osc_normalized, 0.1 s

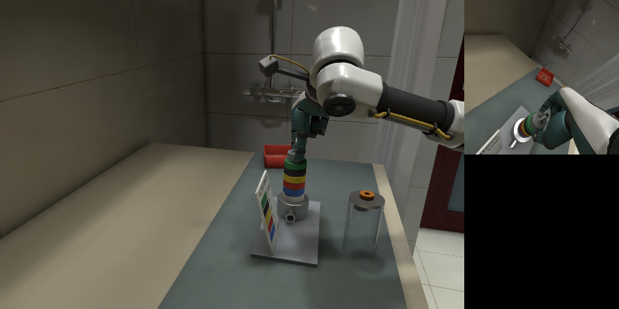R 577 -292 166, 12 -1 -99, -8 -100 0, 22, tips 14 22 124, 15 72 126, 7 46 63, -10 43 56, -22 42 51. Base. Camera 718 346 410, -2 -93 -37, -100 2 -1

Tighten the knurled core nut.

[0.001, -0.002, 0.001, 0.004, 0.001, 0.334, 0.45, 0.000, 0.000, 0.000, 0.000, 0.000, 0.000, 0.000, -0.004, 0.016, 0.000, -0.004, 0.017, 0.000, 0.000, 0.007, 0.000, 0.000, 0.000]
